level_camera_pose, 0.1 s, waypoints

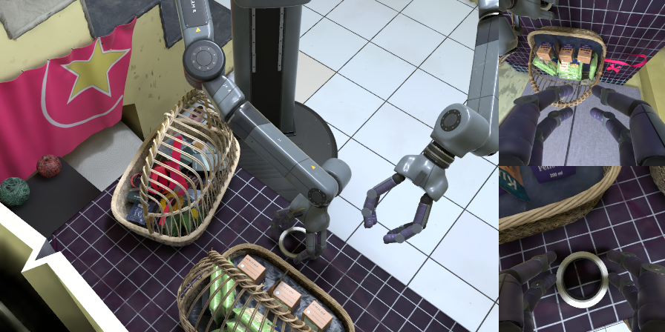R 102 1454 728, -35 91 -23, -56 0 83, 85, tips 22 -52 176, 22 52 176, -22 56 176, -22 -56 176. L 271 1096 584, -55 68 -49, 75 13 -65, 30, tips 22 25 176, 22 -24 176, -22 -25 176, -22 25 176. Camera 2202, -1 83 56, 100 1 0
R526864432465591477444500583085t500500500i500500500m500500500r500500500 L568774396445568451575513435030t500500500i500500500m500500500r500500500

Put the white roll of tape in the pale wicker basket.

R526861432465591476443500582086t500499501i500501500m500491499r500507500 L568774396445567451575513435029t500499500
